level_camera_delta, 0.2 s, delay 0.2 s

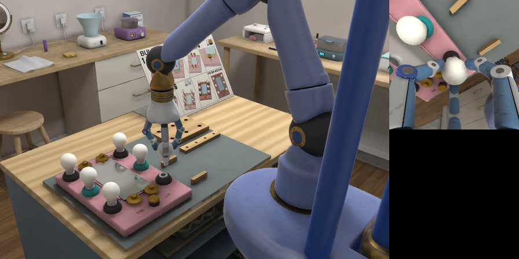R -78 560 970, 1 100 0, 92 -1 -38, 38, tips 0 -26 146, 24 15 146, -24 14 146. Base. Camera 696, 0 46 89, 100 -1 0

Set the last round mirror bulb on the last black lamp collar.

R497510481499493500485t500505498i492495497m508496498 B500500500
